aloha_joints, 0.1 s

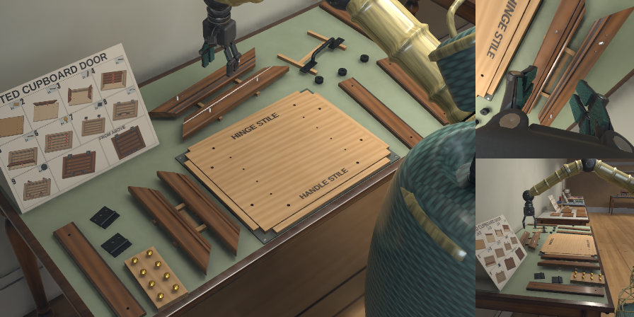R joints 119 -6 -3 61 6 -59 73, 963 -155 129, -1 0 -100, 95 31 -1, 72. Torso joints 604. Base. Camera -317 858 1361, 54 -46 -70, -64 -77 1
[2.075, -0.110, -0.045, 1.065, 0.108, -1.026, 1.277, 0.64, 0.604, 0.000, 0.000, 0.000]

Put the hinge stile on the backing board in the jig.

[1.951, -0.114, -0.092, 0.869, 0.139, -1.083, 1.424, 0.64, 0.604, 0.000, 0.000, 0.000]
